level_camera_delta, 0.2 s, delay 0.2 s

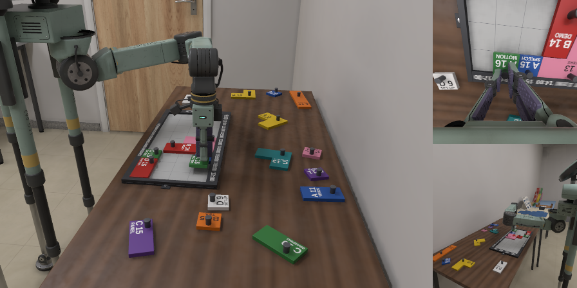R -31 461 877, 0 100 0, 2 0 100, 12. Base. Camera 517, 0 44 90, 100 -1 0

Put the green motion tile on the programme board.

R502514501500500500488 B500500500
